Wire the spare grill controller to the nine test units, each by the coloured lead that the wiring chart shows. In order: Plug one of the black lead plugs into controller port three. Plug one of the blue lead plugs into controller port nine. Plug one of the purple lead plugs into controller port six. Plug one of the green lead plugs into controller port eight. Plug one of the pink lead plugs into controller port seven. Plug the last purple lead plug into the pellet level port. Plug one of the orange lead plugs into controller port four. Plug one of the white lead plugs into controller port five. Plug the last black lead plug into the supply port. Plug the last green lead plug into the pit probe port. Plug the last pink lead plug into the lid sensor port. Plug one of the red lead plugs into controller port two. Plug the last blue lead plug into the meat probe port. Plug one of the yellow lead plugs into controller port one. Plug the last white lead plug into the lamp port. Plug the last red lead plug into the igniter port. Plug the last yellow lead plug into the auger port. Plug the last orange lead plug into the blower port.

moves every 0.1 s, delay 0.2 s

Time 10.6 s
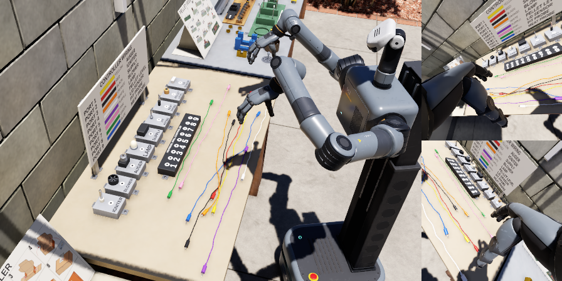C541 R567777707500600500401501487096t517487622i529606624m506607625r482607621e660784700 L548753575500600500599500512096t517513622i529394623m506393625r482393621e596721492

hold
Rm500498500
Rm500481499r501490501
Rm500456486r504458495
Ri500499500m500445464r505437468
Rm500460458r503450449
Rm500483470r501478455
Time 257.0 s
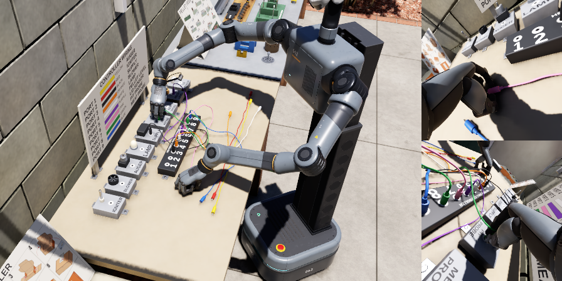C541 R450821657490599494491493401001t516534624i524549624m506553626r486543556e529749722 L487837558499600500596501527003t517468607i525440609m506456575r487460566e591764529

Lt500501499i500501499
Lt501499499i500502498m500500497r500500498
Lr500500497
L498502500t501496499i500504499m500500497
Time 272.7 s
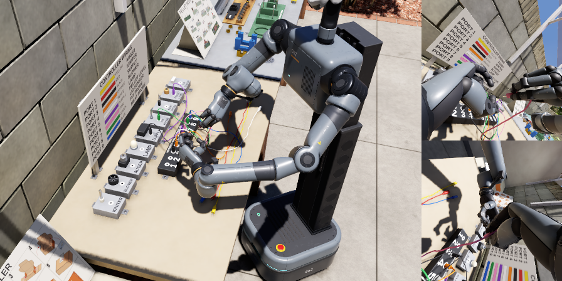C541 R501774586438577516475499403003t517535624i524554626m506554625r486542556e535780679 L492783578525500597594523476010t517472608i526435609m506456575r487460567e589770536

R493502535495517501500 L506503489487497500500
R493502535494518500500 L506503489487497500500
R493502535494518500500 L506503489487497501500
R493502535494518501500 L506503489487497501500
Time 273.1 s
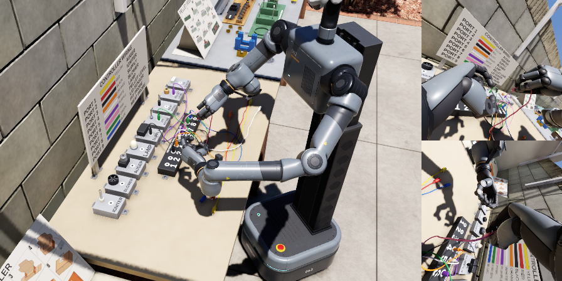C541 R498775600442578522454491412003t517535624i524554626m506554625r486542556e540784687 L495785574521517596595519476010t517472608i526435609m506456575r487460567e594767529

R492503535495518501500 L506503489487497500500
R492503535495518500500e511503516 L506503489487497500500
R492502535494518500500e511503515 L506504489487497500500
R492502536494518501500 L505504490487496501500
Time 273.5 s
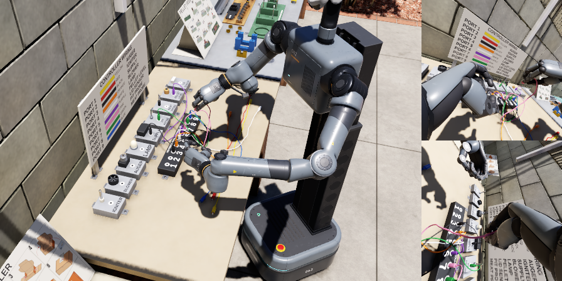C541 R495776616449581529432483428003t517535624i524554626m506554625r486542556e546787694 L497787569516536592596514477010t517472608i526435609m506456575r487460567e600763522

R492502536495518501500 L506503490487497501500
R493502535495517501500 L506503490487497500500
R493502535495517501500 L506503490487497500500
R492502536495518500500 L506503490487497500500
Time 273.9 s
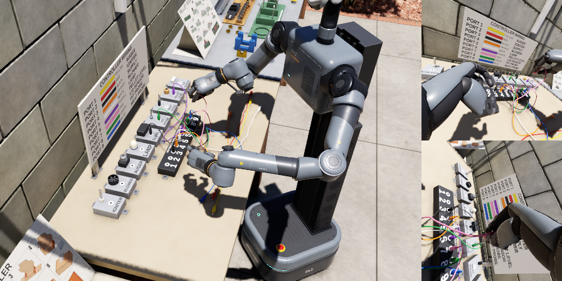C541 R492777631457584534416477451003t517535624i524554626m506554625r486542556e552788700 L500790564512553584597511480010t517472608i526435609m506456575r487460567e606758517

R492501536494518500500e510502508 L506504490487497500500e510482490
R492502536494518501500e510501508 L505504490487497500500
R492502536495518501500e510502506 L505504490487497501500
R492502535495517501500e509502504 L506505490487497501500
